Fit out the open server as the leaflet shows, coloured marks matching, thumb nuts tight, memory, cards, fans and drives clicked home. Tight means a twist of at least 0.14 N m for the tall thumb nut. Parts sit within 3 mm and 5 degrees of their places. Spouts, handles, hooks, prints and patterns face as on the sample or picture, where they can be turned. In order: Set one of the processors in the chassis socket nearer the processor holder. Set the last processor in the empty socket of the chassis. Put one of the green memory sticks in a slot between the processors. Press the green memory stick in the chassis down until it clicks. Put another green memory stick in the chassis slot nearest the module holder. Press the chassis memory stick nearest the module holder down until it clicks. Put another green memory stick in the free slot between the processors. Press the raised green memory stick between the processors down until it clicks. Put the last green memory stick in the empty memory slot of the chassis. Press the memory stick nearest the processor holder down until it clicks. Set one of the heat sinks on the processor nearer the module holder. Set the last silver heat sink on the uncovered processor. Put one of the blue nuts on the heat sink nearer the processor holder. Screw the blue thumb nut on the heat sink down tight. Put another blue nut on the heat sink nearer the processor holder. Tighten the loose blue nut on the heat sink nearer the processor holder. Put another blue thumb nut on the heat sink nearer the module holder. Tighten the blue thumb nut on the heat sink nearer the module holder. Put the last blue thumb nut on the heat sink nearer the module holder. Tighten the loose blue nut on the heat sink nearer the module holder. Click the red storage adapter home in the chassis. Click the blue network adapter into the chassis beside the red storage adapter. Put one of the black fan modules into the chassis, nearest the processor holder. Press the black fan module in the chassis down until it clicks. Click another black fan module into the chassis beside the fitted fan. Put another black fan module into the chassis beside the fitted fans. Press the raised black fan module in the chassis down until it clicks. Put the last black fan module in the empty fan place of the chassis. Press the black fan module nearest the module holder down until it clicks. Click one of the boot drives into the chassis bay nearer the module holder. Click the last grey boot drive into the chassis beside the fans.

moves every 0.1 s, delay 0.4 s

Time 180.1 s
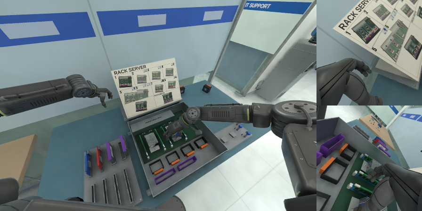C546 R521639322500600500402500480067t515496604i520575605m506575605r491534555l482533550e596559293 L427604358500600500493500400057t513496605i520425605m506426605r492466556l482467550e381545275

R505500511t489502500
R509500508t491497500
R512500504t495493499
R512500499t498492499
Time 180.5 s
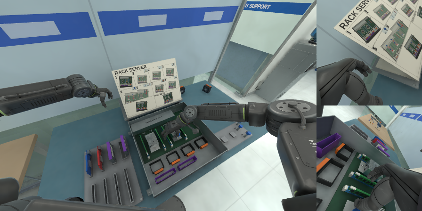C546 R519639324500600500402500480053t518510605i520575605m506575605r491534555l482533550e595560295 L428604359500600501493501400057t513496605i520425605m506426605r492466556l482467550e382545275

R510500495t501492500
R508500492t504492500e505496497
R505500489t506493500
R501499487t509495500
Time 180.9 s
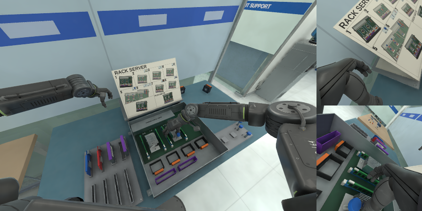C546 R521639327500600500402500480053t507510604i520575605m506575605r491534555l482533550e595561294 L428604358500600500493500400057t513496605i520425605m506426605r492466556l482467550e382544275

R497499488t510498501
R493499489t512501501
R490499493t511504501
R488499497t507507501
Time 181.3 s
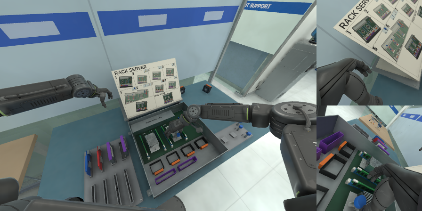C546 R523640325500600500402500480062t504500603i520575605m506575605r491534555l482533550e597561292 L428604358500600500493500400057t513496605i520425605m506426605r492466556l482467550e382545274

R489499502t502507501
R492500506t498506501
R497500509t495505500
R501500511
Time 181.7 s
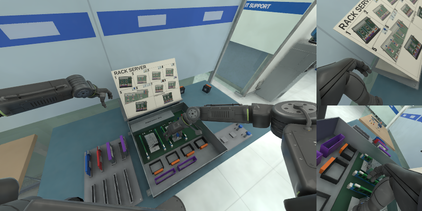C546 R521640322500600500402500480065t518498604i520575605m506575605r491534555l482533550e597560293 L428604358500600501493501400057t513496605i520425605m506426605r492466556l482467550e381545275

R505500511t492500500
R509500509t490496500
R512501506t488491500
R514501502t486487500
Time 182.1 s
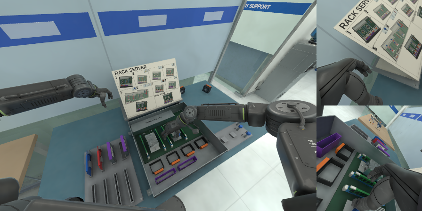C546 R519640324500600500402500480056t523507605i520575605m506575605r491534555l482533550e594560295 L428604358500600501493501400057t513496605i520425605m506426605r492466556l482467550e382545275

R514501498t484481499
R512502494t489477498
R508501489t497476498
R502500487t503485498
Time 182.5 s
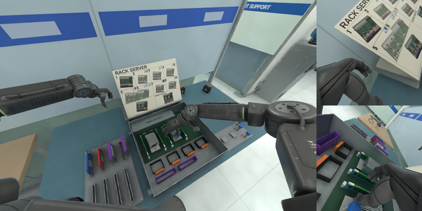C546 R521639327500600500402500481045t518518604i520575605m506575605r491534555l482533550e595561294 L428604359500600500493501400057t513496605i520425605m506426605r492466556l482467550e383545276

R497499488t507500501e499496501
R493500491t507507502
R491500495t506509502
R489500498t505511502
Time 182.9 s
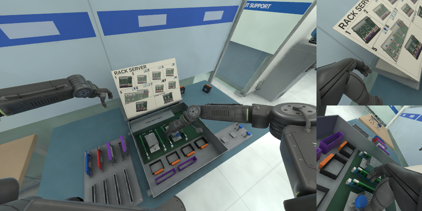C546 R523640325500600500402500480067t504496602i520575605m506575605r491534555l482533550e597561292 L428604358500600500493500400057t513496605i520425605m506426605r492466556l482467550e381545275

R489499502t502512501
R491499506t498513501
R495499510t494512501
R499499512t491509500
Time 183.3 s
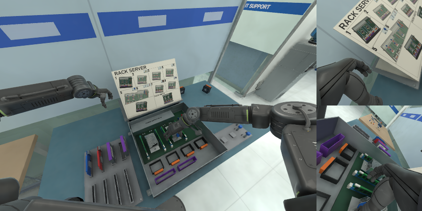C546 R521641322500600500402500480068t514495604i520575605m506575605r491534555l482533550e597561293 L428605358500600500493500400057t513496605i520425605m506426605r492466556l482467550e381545275

R504500511t489505500
R508501509t488499499
R511501505t491494499
R513500501t494490500
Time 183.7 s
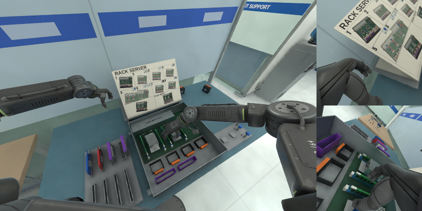C546 R519640324500600500402500481055t522508605i520575605m506575605r491534555l482533550e595561295 L428605359500600501493501400057t513496605i520425605m506426605r492466556l482467550e382545276

R512500496t498488500
R509500492t501488500
R505500489t505490500
R501499487t507493500
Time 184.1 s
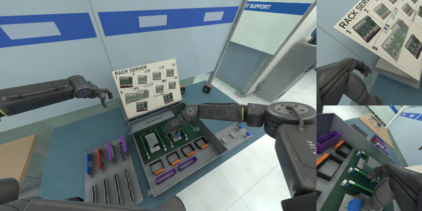C546 R521640327500600500402500480049t508514604i520575605m506575605r491534555l482533550e595562294 L428605358500600500493500400057t513496605i520425605m506426605r492466556l482467550e382545275

R497499488t509497501e500495501
R493499490t510501501
R490499493t510504501
R488499497t507507501
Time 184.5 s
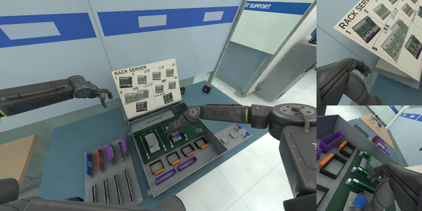C546 R523641325500600500402500480064t505499603i520575605m506575605r491534555l482533550e597562292 L428605358500600500493500400057t513496605i520425605m506426605r492466556l482467550e382545275

R489499502t502509501
R492499506t498509500
R496499509t495508500
R500499511t493506500
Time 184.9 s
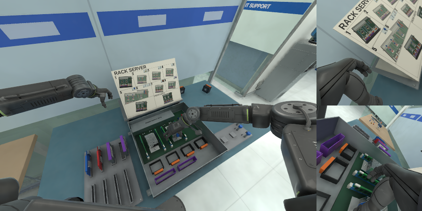C546 R521640322500600500402500480067t516496604i520575605m506575605r491534555l482533550e596560293 L428604358500600500493500400057t513496605i520425605m506426605r492466556l482467550e381545275

R501500510
Rt487501500
Rt485496500
Rt486493500
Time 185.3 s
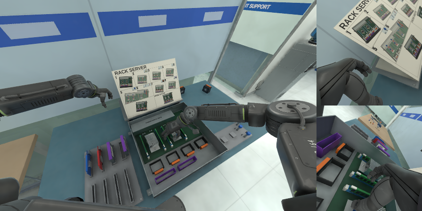C546 R519640324500600500402500481059t524504604i520575605m506575605r491534555l482533550e594561295 L428604359500600501493501400057t513496605i520425605m506426605r492466556l482467550e382545275

Rt490490500
Rt494490500
R502499499t499491499
R504499500t502493499
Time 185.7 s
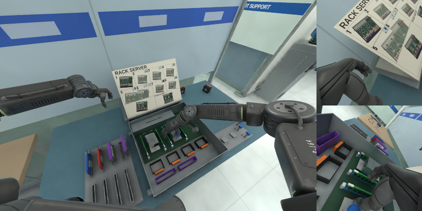C546 R519640326500600500402500480051t513512604i520575605m506575605r491534555l482533550e594561295 L428604359500600500493500400057t513496605i520425605m506426605r492466556l482467550e382545275

R507499502t504495500
R510500501t505497500
R511500499t507498501
R510499495t507500500
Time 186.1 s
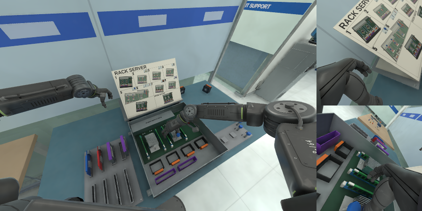C546 R519640326500600500402500480061t505502604i520575605m506575605r491534555l482533550e594561294 L428604358500600500493500400057t513496605i520425605m506426605r492466556l482467550e382545275

R507499491t507501501
R503499489t506503500
R499499488t505504501
R496500489t504506501
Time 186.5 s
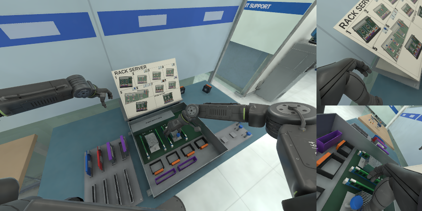C546 R522640327500600500402500480064t509499604i520575605m506575605r491534555l482533550e595562293 L428604358500600500493500400057t513496605i520425605m506426605r492466556l482467550e382545275

R492500491t503507501
R490500495t502509501e493497505
R489499499t500509500
R490499503t497509500
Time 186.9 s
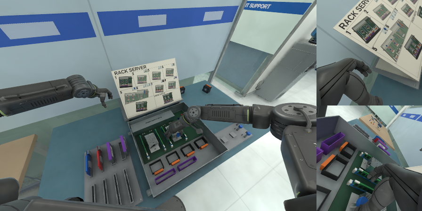C546 R523640324500600500402500480066t513497604i520575605m506575605r491534555l482533550e597561292 L428604358500600500493500400057t513496605i520425605m506426605r492466556l482467550e381545275

R492499507t495508500
R497499510t493505500
R501500512t491502500
R506500510t490498500
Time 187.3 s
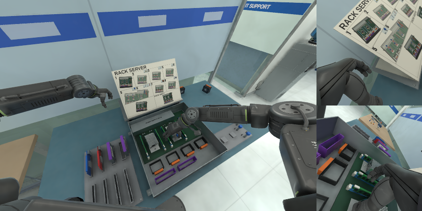C546 R520641322500600500402500480061t519502604i520575605m506575605r491534555l482533550e596561293 L428604358500600501493501400057t513496605i520425605m506426605r492466556l482467550e382545275

R509501508t491494500
R512500504t493490500
R512500500t496487500
R511500495t500486500
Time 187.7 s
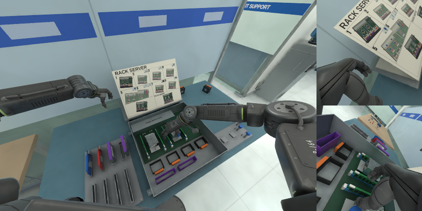C546 R519640326500600500402500480050t516513604i520575605m506575605r491534555l482533550e594561295 L428605359500600501493501400057t513496605i520425605m506426605r492466556l482467550e382545275

R508500491t503489499
R504500489t506493499
R500499488t507497500
R496499490t507500501
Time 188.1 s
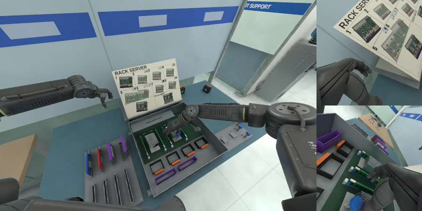C546 R522641327500600500402500480056t505506604i520575605m506575605r491534555l482533550e595562293 L428605358500600500493500400057t513496605i520425605m506426605r492466556l482467550e382545275

R492499492t506503501
R490500495t504506501
R490500499t501508501
R491500503t499509500e490499507
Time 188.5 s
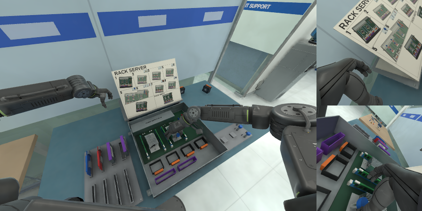C546 R523641324500600500402500480067t510496603i520575605m506575605r491534555l482533550e597562292 L428604358500600500493500400057t513496605i520425605m506426605r492466556l482467550e382545275

R492499507t496510500e491499506
R496499510t493510500
R500499512t491507500
R504500511
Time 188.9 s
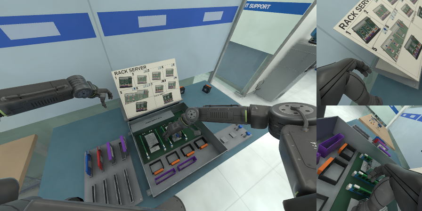C546 R520641322500600500402500480067t519496604i520575605m506575605r491534555l482533550e596561293 L428604358500600500493501400057t513496605i520425605m506426605r492466556l482467550e381545275

R508500510t486502501
R510500507t483497501
R511501504t481492501
R511501500t479487500
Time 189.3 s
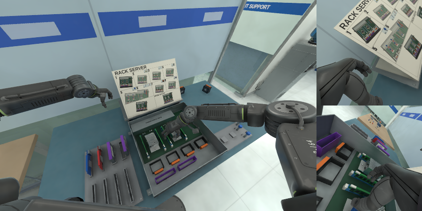C546 R519640325500600500402500481056t526507604i520575605m506575605r491534555l482533550e594561295 L428604359500600501493501400057t513496605i520425605m506426605r492466556l482467550e382545276

R511501497t477482498
Rt476477497
Rt477473496
Rt479469495
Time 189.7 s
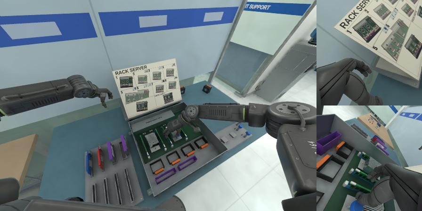C546 R522640326500600500402500481044t522519604i520575605m506575605r491534555l482533550e596562294 L428604359500600501493501400057t513496605i520425605m506426605r492466556l482467550e383545276

R507502505t481466494
Rt482463493
hold
R504502504t493479498i500497500m500496500
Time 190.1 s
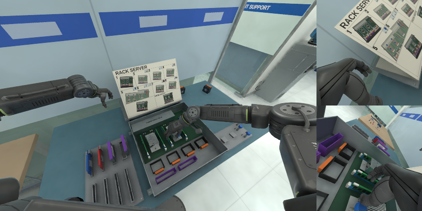C546 R523640325500600500402500481041t513522604i520575605m506575605r491534555l482533550e598562294 L428604359500600501493501400057t513496605i520425605m506426605r492466556l482467550e383545276

R492502499t499485499i500496500m500495500
R484503493t499486499i500496500m500495500
R489502487t499491500i500495500m500496500e493497505
R501501486t499495500i500499500m499500500e504495498
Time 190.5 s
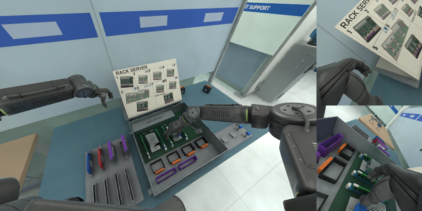C546 R523640325500600500402500481043t512520605i520575605m506575605r491534555l482533550e598562294 L428604359501600501493501400057t513496605i520425605m506426605r492466556l482467550e384545277

R512498489t500504500i500498500m500497500
R518499495t500509499i500496499m500495499r500500497l501500498
R519499503t500502500i500498500m500499500r500499500l501500500
R519500510m500501500
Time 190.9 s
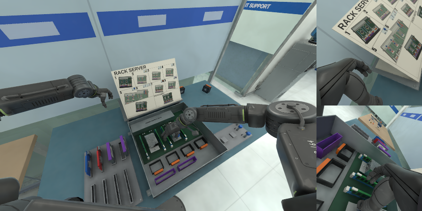C546 R518641321500600500402500480048t513509605i520570605m506569605r491534555l482533550e594561293 L428605358500600500493500400057t513496605i520425605m506426605r492466556l482467550e382545275

R519500514r500500502l500500501
R518500514
R515500511
R511500507
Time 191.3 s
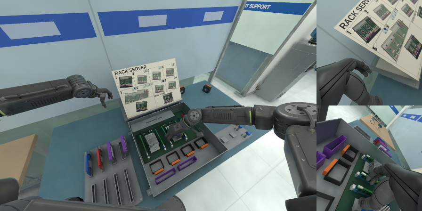C546 R523640321500600500402500480041t513513604i520567605m505567605r491534554l482533549e599560292 L428604358500600501493501400057t513496605i520425605m506426605r492466556l482467550e382545275

R506499504
hold
hold
hold
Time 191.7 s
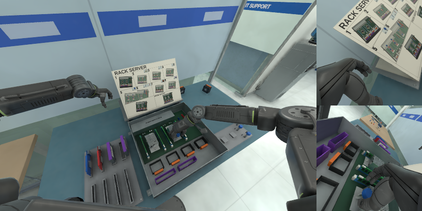C546 R529641325500600500402500480044t513511605i520568605m505568605r491534556l482533550e600562290 L428604358500600500493500400057t513496605i520425605m506426605r492466556l482467550e382545275

Rt500504500i500496500m500496500
Rt500505500i500495500m500495500
Rt500505500i500495500m500495500
R501500499t500505500i500495500m500495500
Rt500504500i500495500m500495500
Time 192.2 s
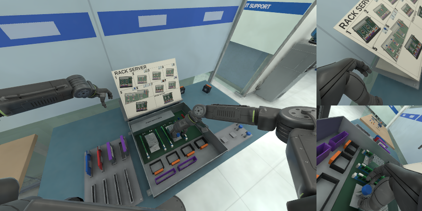C546 R530641326500600500402500480044t513511605i520568605m505568605r491534556l482533550e601562289 L428604358500600500493500400057t513496605i520425605m506426605r492466556l482467550e382545275

Rt500504500i500494500m500495500
Rt500505500i500494500m500495500
Rt500505500i500494500m500495500
Rt500505500i500494500m500495500
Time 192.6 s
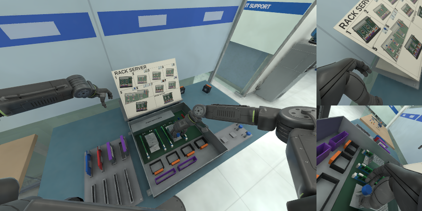C546 R530641326500600500402500480031t513517605i520561605m505561605r491534556l482533550e601562289 L428604358500600500493500400057t513496605i520425605m506426605r492466556l482467550e382545275

Rt500505500i500494500m500495500
Rt500505500i500498500m500501500
Rt500503499i499497499m500498499
Rt501518493i498490496m500491496r500500498l500500499
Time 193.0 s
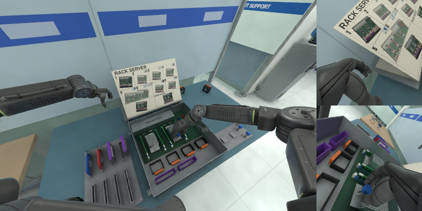C546 R530641326500600500402500480019t513523605i520554606m505555605r491534556l482533550e601562289 L428604358500600500493500400057t513496605i520425605m506426605r492466556l482467550e382545275

Rt503531485i497483492m499484492l501500498
Rt505536480i497479490m499481490r500500497
Ri496480491m499482491l501500498
Ri498479491r500500498l501500498
Rt504534481r500500498
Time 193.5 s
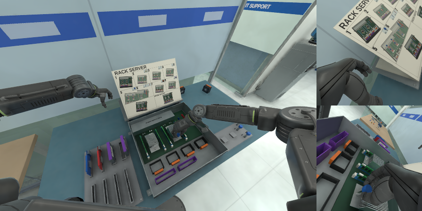C546 R530641326500600500402500480013t513526604i520551606m505553605r491534555l482533549e601562289 L428604358500600500493500400057t513496605i520425605m506426605r492466556l482467550e382545275

Ri495485493r500500498l500500498
hold
Rm505483491r500500498l500500498
Ri494491495m505482490r500500498l500501498
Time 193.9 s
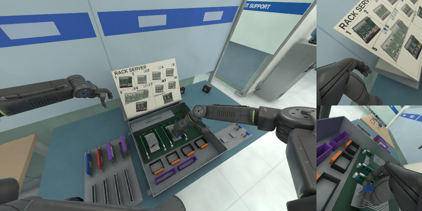C546 R530641326500600500402500480008t513529604i521547604m500551604r492534552l483533547e601562290 L428604358500600501493501400057t513496605i520425605m506426605r492466556l482467550e381545275

Rr500497503
Rm503481489
Ri494488494m503484492r500497504
Ri494490495m502483491r500497504
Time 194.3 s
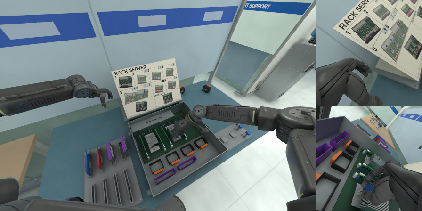C546 R530641326500600500402500480005t514529603i523543603m500551604r492533550l482533545e600562289 L428604358500600500493500400057t513496605i520425605m506426605r492466556l482467550e381545275

Rm500481490
Rm500480490
hold
hold
